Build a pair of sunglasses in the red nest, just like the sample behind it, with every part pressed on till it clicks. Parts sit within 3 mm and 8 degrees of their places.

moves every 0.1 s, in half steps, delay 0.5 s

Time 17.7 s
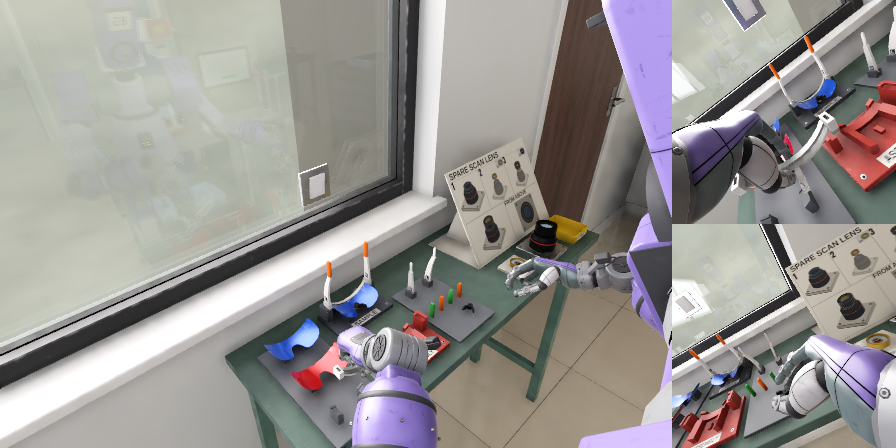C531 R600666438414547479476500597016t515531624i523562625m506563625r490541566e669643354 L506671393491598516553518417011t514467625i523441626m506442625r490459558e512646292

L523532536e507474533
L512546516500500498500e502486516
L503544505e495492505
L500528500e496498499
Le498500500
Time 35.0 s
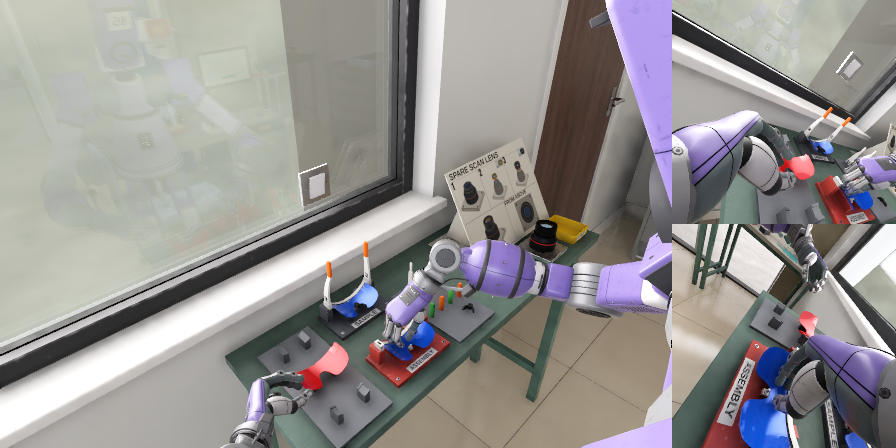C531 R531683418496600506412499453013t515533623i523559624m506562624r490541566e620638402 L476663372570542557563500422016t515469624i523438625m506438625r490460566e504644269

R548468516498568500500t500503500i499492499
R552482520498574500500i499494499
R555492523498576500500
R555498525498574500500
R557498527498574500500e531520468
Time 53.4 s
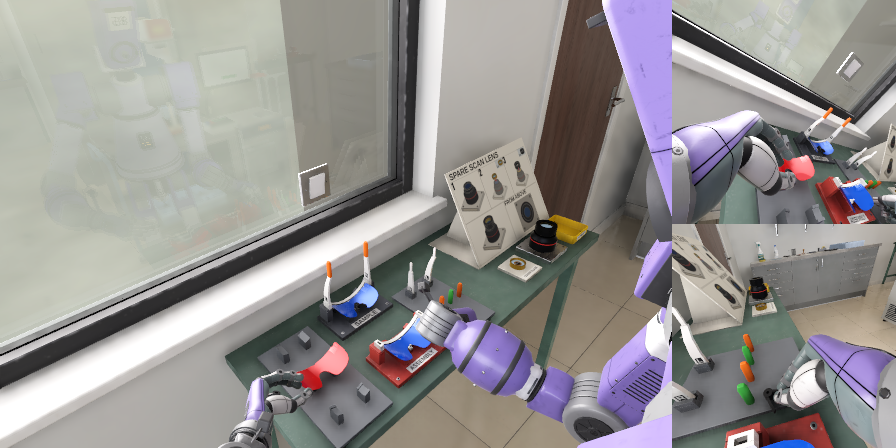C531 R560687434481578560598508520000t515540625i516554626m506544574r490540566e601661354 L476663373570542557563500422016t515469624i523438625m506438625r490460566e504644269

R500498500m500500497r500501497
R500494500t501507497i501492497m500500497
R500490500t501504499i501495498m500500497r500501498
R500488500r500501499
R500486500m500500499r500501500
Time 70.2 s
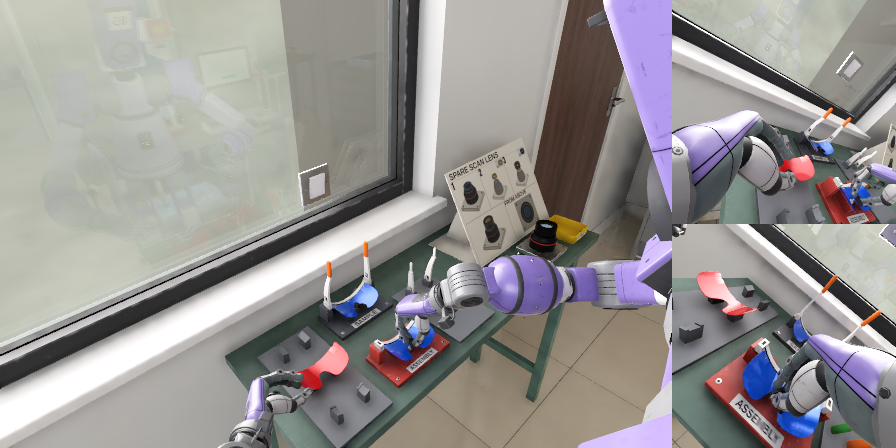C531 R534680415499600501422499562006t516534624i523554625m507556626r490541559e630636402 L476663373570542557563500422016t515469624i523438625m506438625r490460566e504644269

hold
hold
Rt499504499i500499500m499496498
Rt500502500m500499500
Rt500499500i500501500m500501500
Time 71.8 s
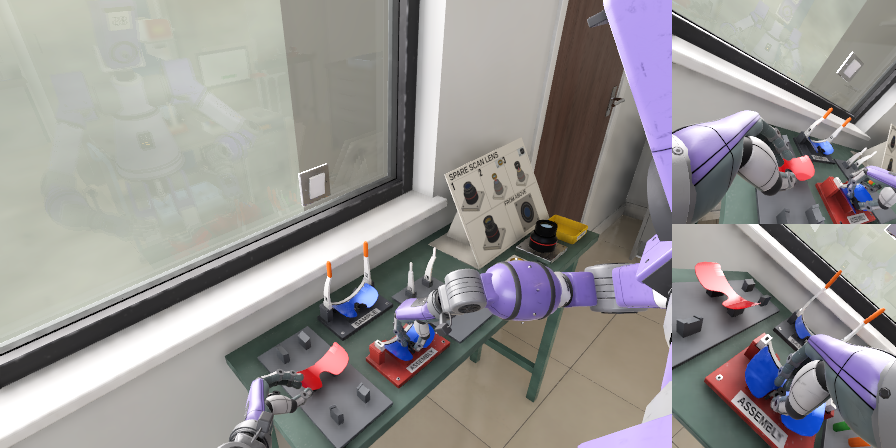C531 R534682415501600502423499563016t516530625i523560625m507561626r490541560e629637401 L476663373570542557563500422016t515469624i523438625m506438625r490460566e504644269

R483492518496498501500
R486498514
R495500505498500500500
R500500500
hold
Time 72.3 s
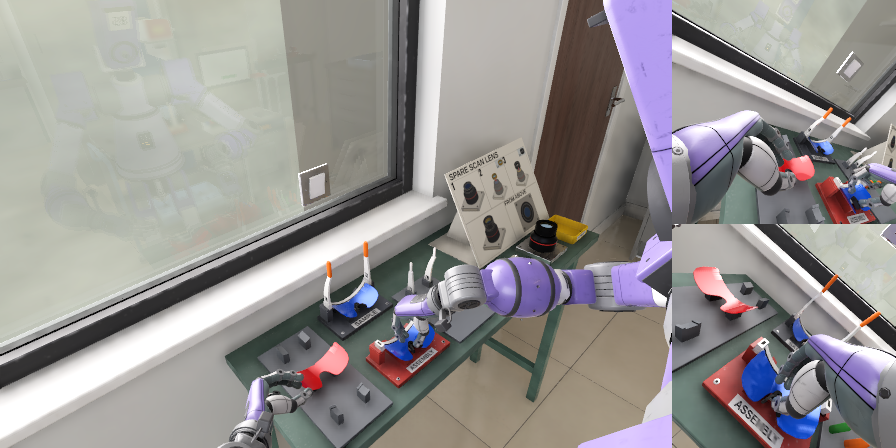C531 R534679416500600502423499563017t515531625i523563625m506563625r490541565e628636402 L476663373570542557563500422016t515469624i523438625m506438625r490460566e504644269

hold
R500506500
R500514500
R500518500
R500516500
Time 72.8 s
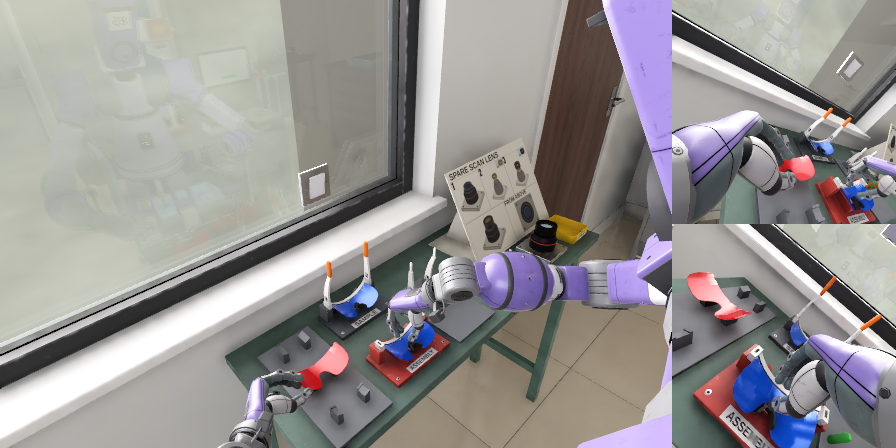C531 R531678418500600500422500563017t515531625i523563625m507563625r490540566e626636403 L476663373570542557563500422016t515469624i523438625m506438625r490460566e504644269

R502518500
R502522500
R502520500
hold
hold
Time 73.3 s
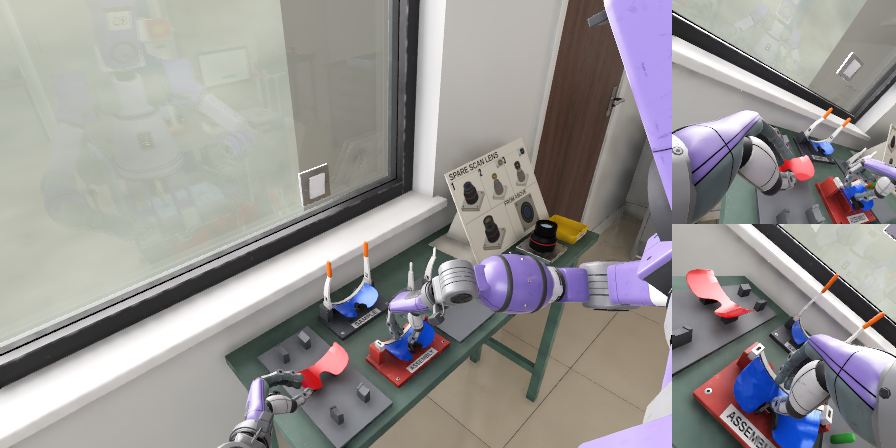C531 R531680418500600500422500563018t515530625i523563625m506563625r490540566e626636402 L476663373570542557563500422016t515469624i523438625m506438625r490460566e504644269

R502520500t501501500
hold
R502514500
R502506500
R502494500t501501500
R500480500
R500456500
R502438500502504502500t500499500e501478518
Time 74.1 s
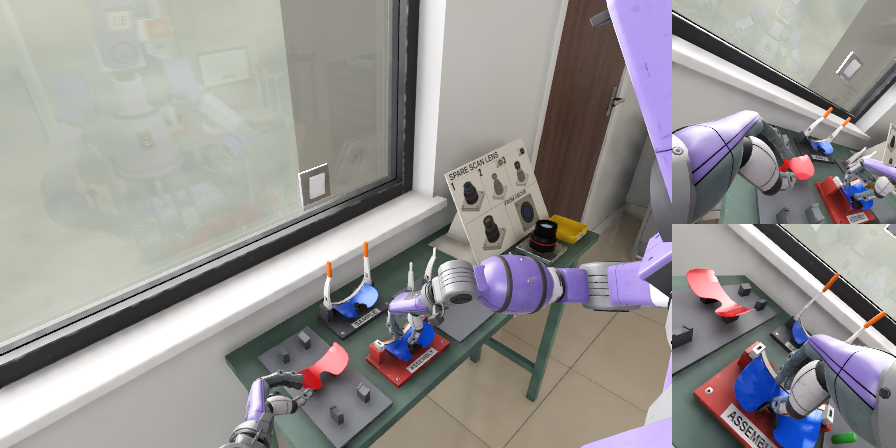C531 R531680418500600499422500563017t515530624i523563625m507563625r490540566e626637402 L476663372570542557563500422016t515469624i523438625m506438625r490460566e504644269

R513436508500516510500
R528446516499528520500
R541470523498540528500
R545492523497546532500
R547504523497550534500
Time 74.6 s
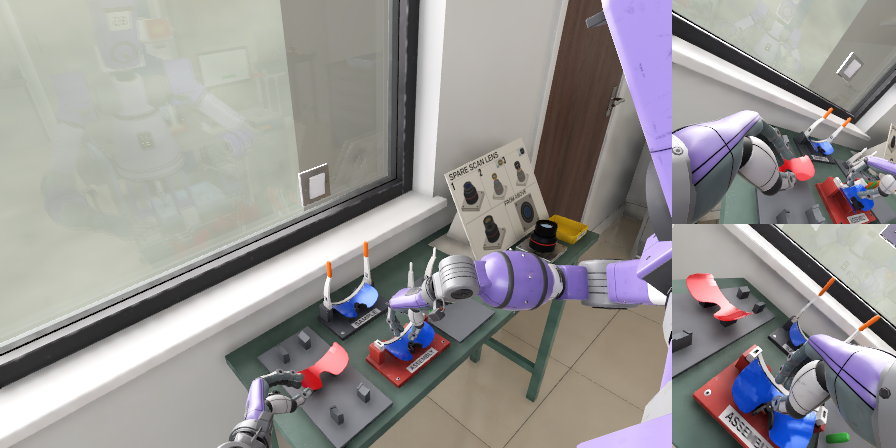C531 R532676418500600500422500563016t516532624i523563625m507563625r490540566e626635403 L476663373570542557563500422016t515469624i523438625m506438625r490460566e504644269

R547508525497550532500
R544508527499550532500
R542508529499548532500
R541508533499548532500
R539508536499550534500e517530454
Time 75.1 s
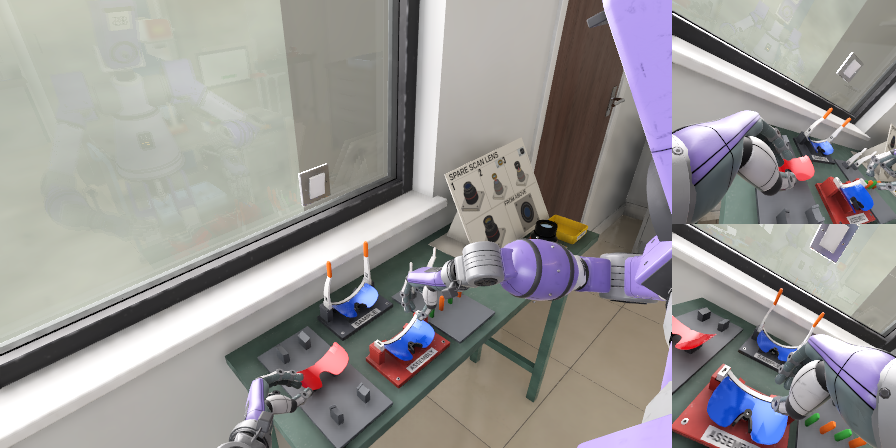C531 R539664422481598502444488582017t515531624i523563625m507563625r490540566e637633403 L476663373570542557563500422016t515469624i523438625m506438625r490460566e504644269

R536508544497550532500
R532508554497550532500
R528506565499550532500
R525506573499550532500
R522504578499550534500e455532479
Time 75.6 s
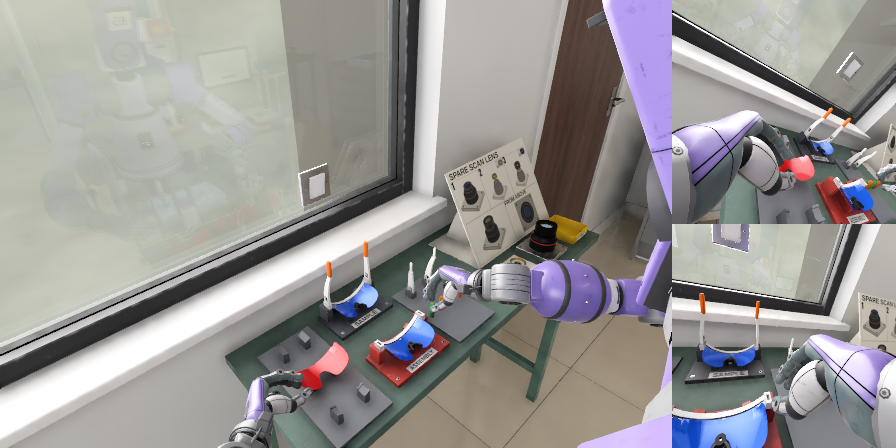C531 R550665430455588515492479597017t515530624i523563625m507563625r490540566e649640391 L476663373570542557563500422016t515469624i523438625m506438625r490460566e504644269

R520506580499550532500e447526488
R518510582499548532500e434524492
R514518579497546530500e430520495
R501536559499532520500e441512499
R491544535501514508500
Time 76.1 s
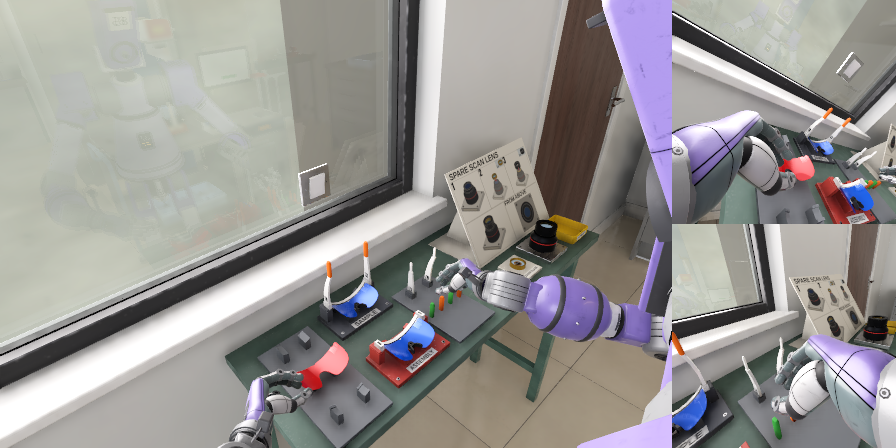C531 R558666447442572538543487589017t515530624i523563625m507563625r490540566e645649380 L476663373570542557563500422016t515469624i523438625m506438625r490460566e504644269

R490532515500504502500
R495512505
R498502500
hold
hold
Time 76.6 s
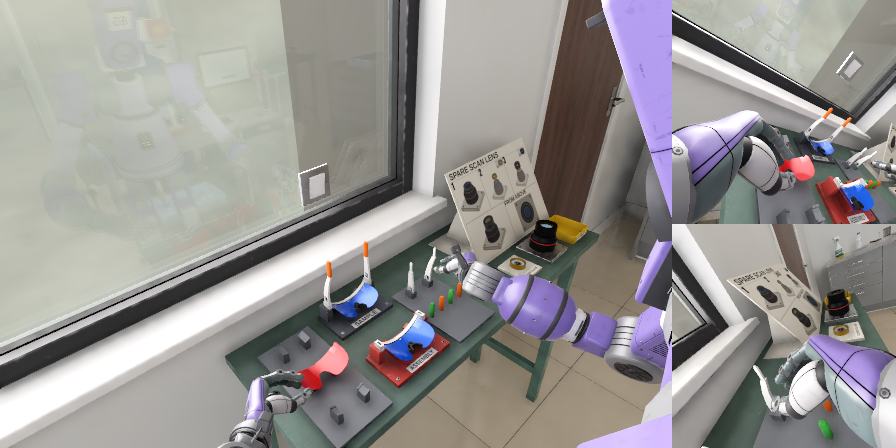C531 R563670468444556561576504565017t515530624i523563625m507563625r490540566e630654378 L476663373570543557563500422016t515469624i523438625m506438625r490460566e504644269

hold
R490510511t500499500i500502500m500502500
R482518522500498500500
R478522525
R483518520
R490510513
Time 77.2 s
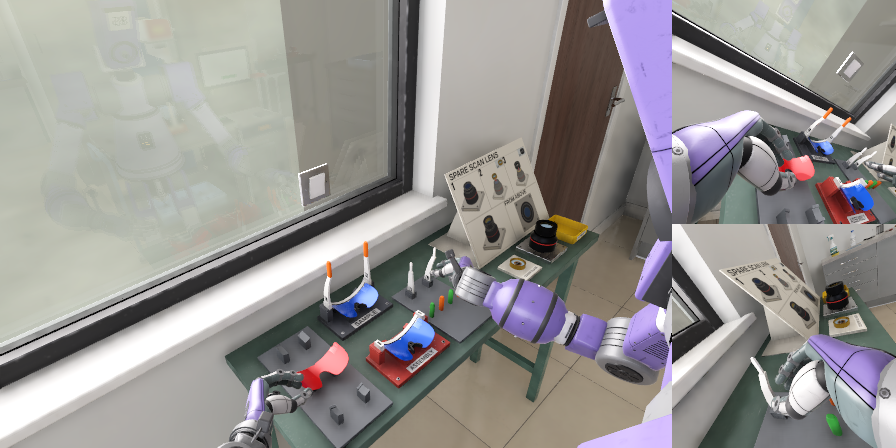C531 R561674470445556562577505564017t515530624i523563625m507563625r490540566e627655378 L476663373570542557563500422016t515469624i523438625m506438625r490460566e504644269

hold
hold
hold
Rt500505500i500495500m500496500
hold
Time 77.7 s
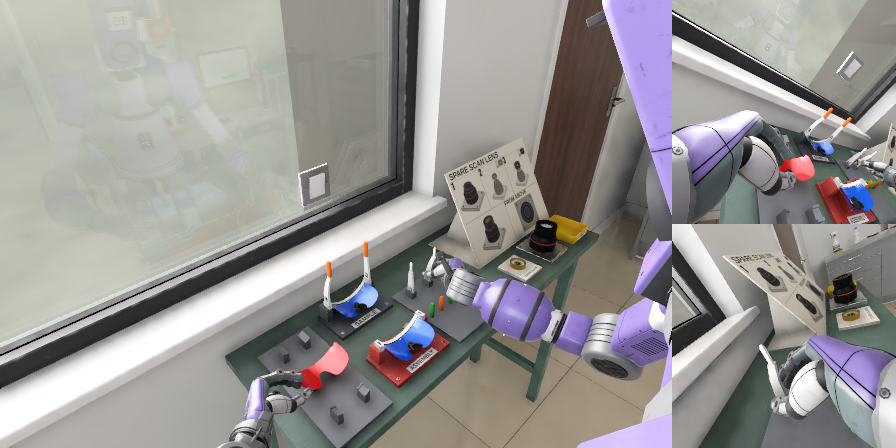C531 R557679475445556562576505564020t515530624i524565625m507565625r490540566e622654381 L476663373570542557563500422016t515469624i523438625m506438625r490460566e504644269

Rt500505500i500495500m500495500
Rt500504500i500495500m500495500
Rt500504500i500495500m500495500
Rt500504500i500495500m500495500
Rt500504500i500494500m500495500
Rt499500500i500499500m500495500
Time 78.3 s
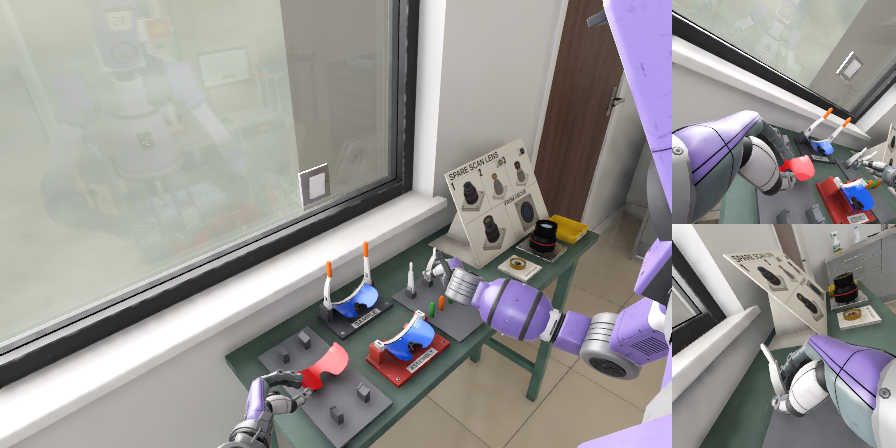C531 R557679475445556562576505564012t515534624i524560625m507561625r490540566e621654381 L476663373570542557563500422016t515469624i523438625m506438625r490460566e504644269

Rt500505498i499497498m500499499
Rt501514495i498494497m499496497r500500498
Rt502522492i498491497m499493496r500500497
Rt502523491i498489496m499491495
R500488500t502521491r500500497
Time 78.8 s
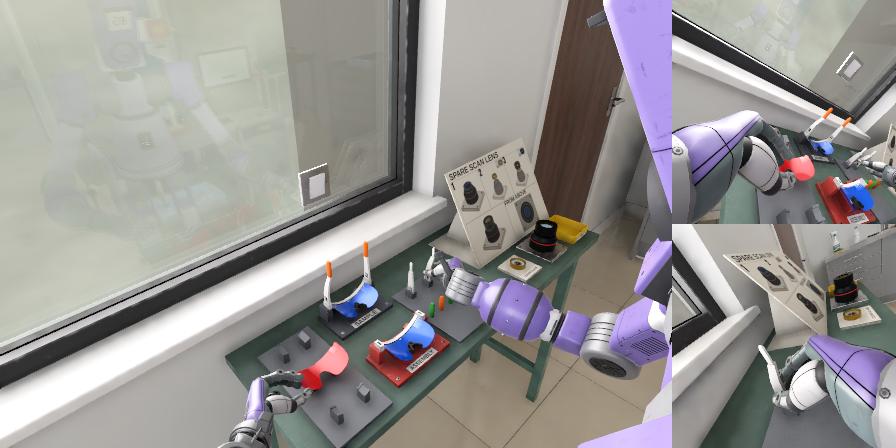C531 R557679475445556562576505564003t515536625i524554626m507554626r490540566e621654381 L476663373570542557563500422016t515469624i523438625m506438625r490460566e504644269

R500466498m499491495r500500497
R505448493e515496508
R516446478500502500500r500500497e524498502
R523448457500506500500e526506486
R522448435500508500500e523512471
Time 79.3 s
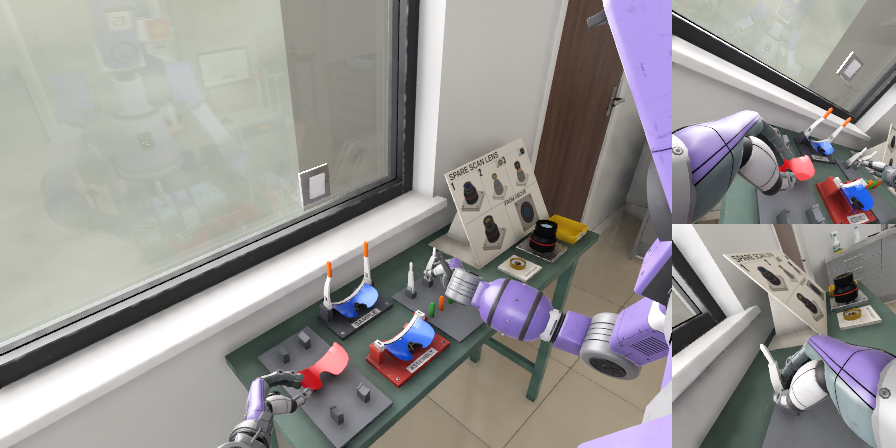C531 R557679475445556562576505564001t515539624i524554626m506554625r490540563e621654381 L476663373570542557563500422016t515469624i523438625m506438625r490460566e504644269

R503462417500506500500t502521492r500501498e507516465
R467480414500504500500e479518464
R440496418e455518467
R430500418r500501499e445518465
R430500418e445514465
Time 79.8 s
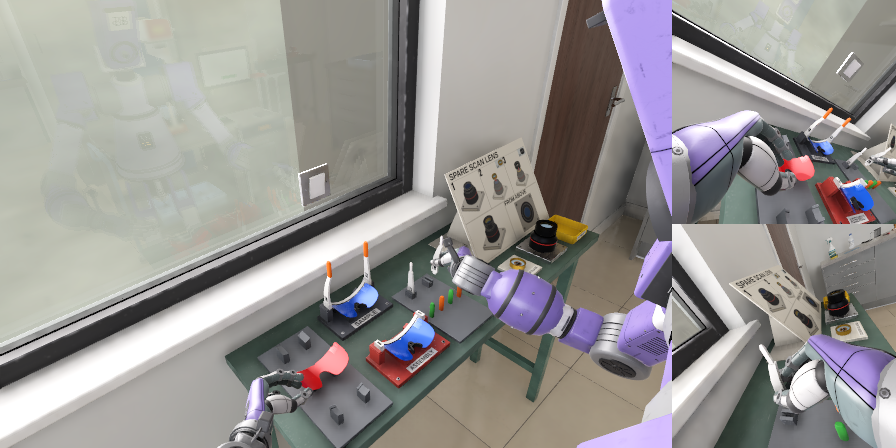C531 R561665468446556563578505562000t515539624i524554626m506554625r490541559e626654381 L476663373570542557563500422016t515469624i523438625m506438625r490460566e504644269

R428498418e444508469
R428500418e450500486
R429502420e449500488
R431502421e443500475
R428500416e437498462
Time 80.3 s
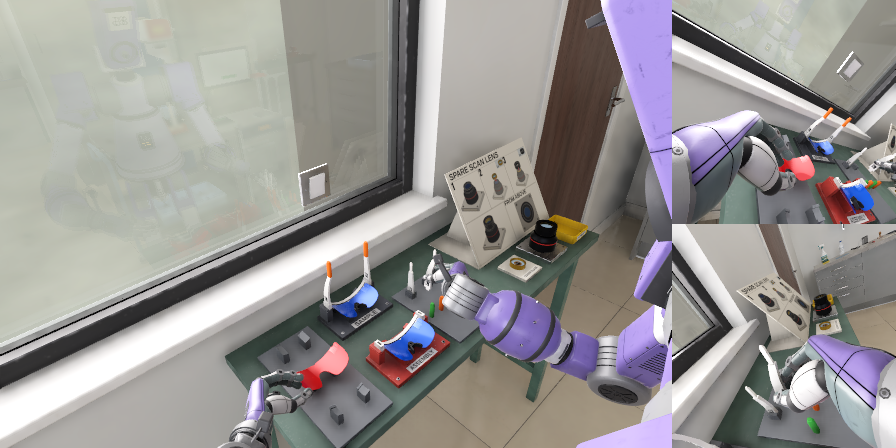C531 R549662446448556564580505560000t515539624i524554626m506554625r490542557e619659371 L476663373570542557563500422016t515469624i523438625m506438625r490460566e504644269

R433498423e441496463
R443502437e450494468
R457508451
R472516469e479496489
R484520483e492498501
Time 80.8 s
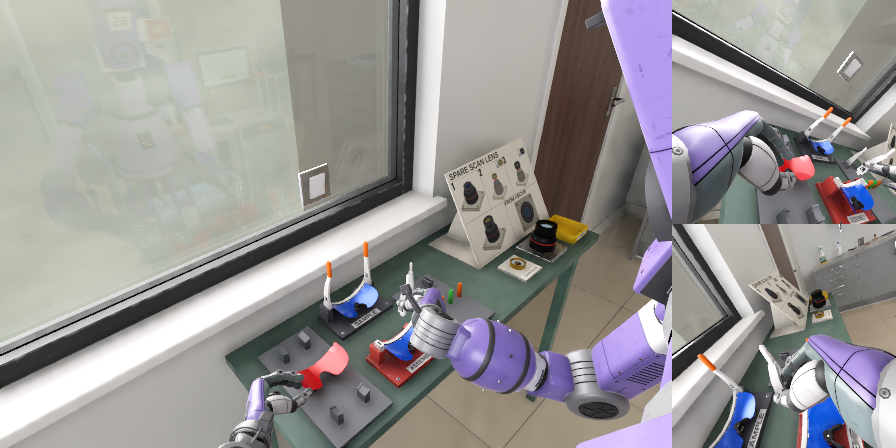C531 R530661424448556565580505560000t515539624i524554626m506554625r490542557e605659365 L476663373570542557563500422016t515469624i523438625m506438625r490460566e504644269

R495510495e499498504
hold
hold
hold
R500502500498498500500
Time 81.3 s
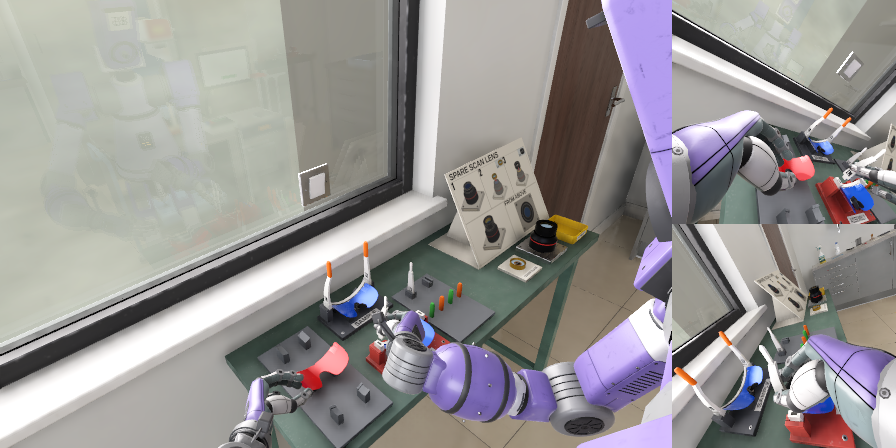C531 R517664410448556565580505560000t515539624i524554626m506554625r490542557e593658358 L476663373570542557563500422016t515469624i523438625m506438625r490460566e504644269

R500504500
R500506502500498502500
R500508502
R500510500
R500508498i497488495r500501499
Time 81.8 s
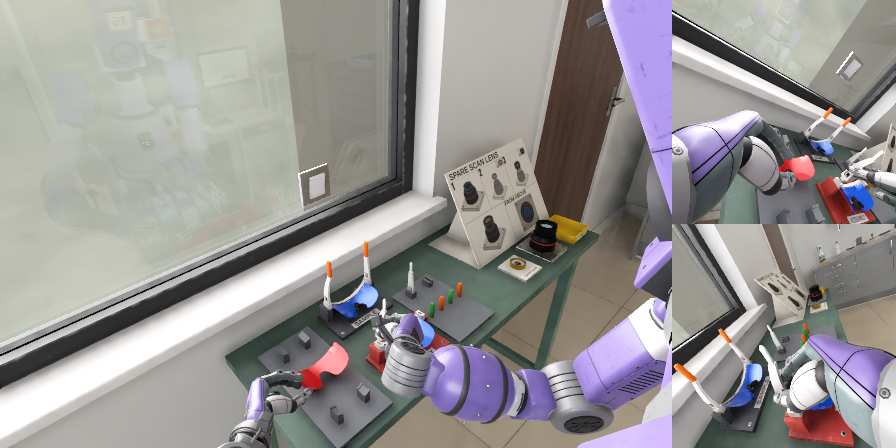C531 R517664410448556564580505560000t515539624i524554626m506554625r490542557e592658358 L476663373570542557563500422016t515469624i523438625m506438625r490460566e504644269

R500504498
R500502500
hold
hold
R500512500t503525489i496487494m499489494
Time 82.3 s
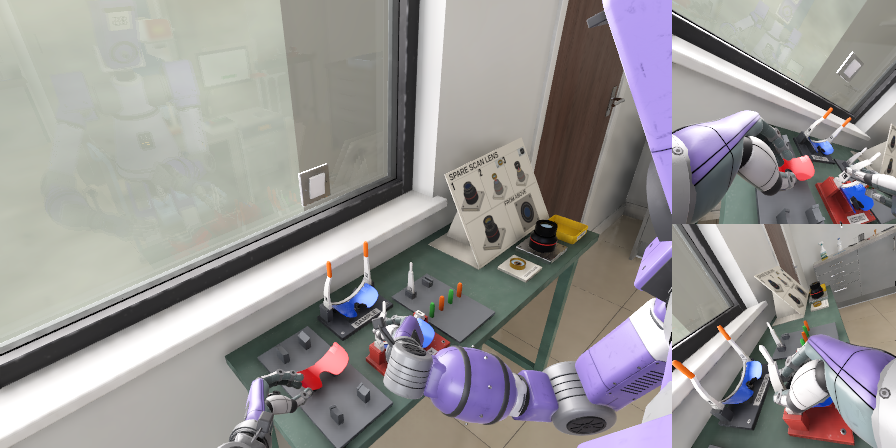C531 R517666410447556563579506561000t515539624i524554626m506554625r490542557e593658358 L476663373570542557563500422016t515469624i523438625m506438625r490460566e504644269

R500522500t505531484i496484492m499486492
R500522500t505532484i496483492
R500524500m501485492
R500522500t502532484m502485492
Ri493483492
Ri494485493m503486492
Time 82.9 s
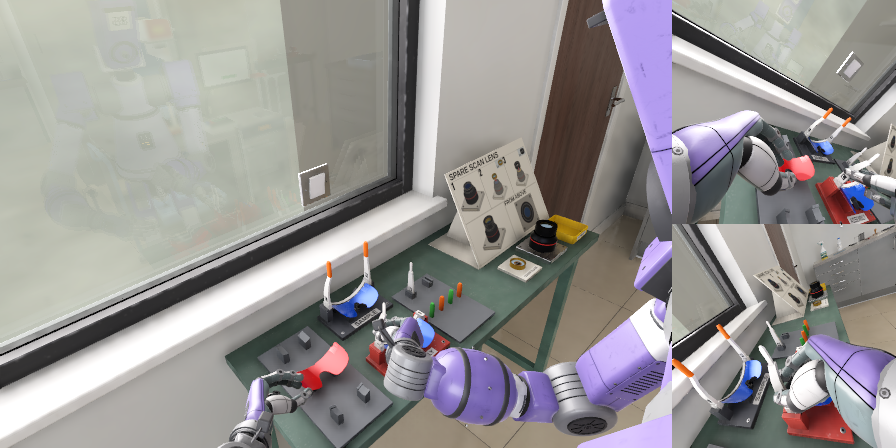C531 R517668410447556563579506561000t515539624i524554625m506554625r490543556e594658358 L476663373570542557563500422016t515469624i523438625m506438625r490460566e504644269

hold
Rt499531485i492486494m498486493
R500510502t499528487i492487494m498488494
R500504500t498526488
R500498502t498524489i497488495m497488494
